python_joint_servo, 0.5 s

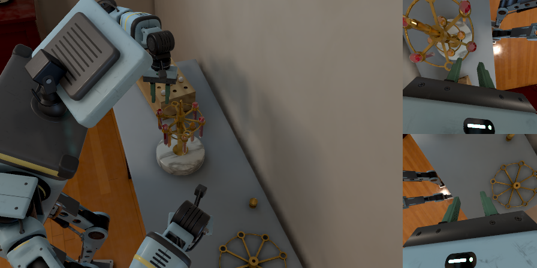R joints 109 52 -74 111 102 -79 -31, 478 -170 220, 0 43 -90, 100 -3 -1, 46. L joints -44 97 84 133 111 -87 -43, 347 310 244, -1 -26 -96, -100 5 -1, 36. Torso joints 404. Base. Camera 481 -730 1220, 1 67 -74, 100 3 5
right.servo_j([1.901, 0.911, -1.293, 1.931, 1.780, -1.379, -0.536])
right.gripper.move(0.046)
left.servo_j([-0.761, 1.689, 1.463, 2.313, 1.933, -1.510, -0.744])
left.gripper.move(0.036)
torso.move(0.404)
base.move(0.000, 0.000, 0.000)

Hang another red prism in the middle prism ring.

left.servo_j([-0.731, 1.398, 1.392, 2.173, 1.811, -1.568, -0.789])
